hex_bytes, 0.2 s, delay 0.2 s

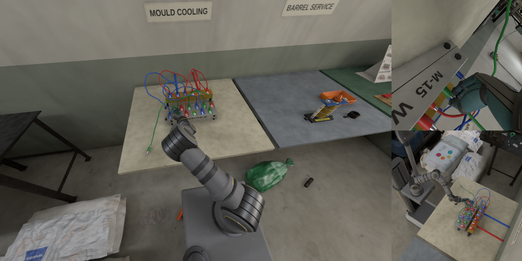R -117 579 638, 13 6 99, -99 -1 13, 0, tips 13 35 103, 20 45 105, 5 41 104. Base. Head -9 52. Camera 676, 0 78 62, 100 0 0

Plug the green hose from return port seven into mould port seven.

8037FB810800800800FFF7F97F481580380C80E800800800800800800800800
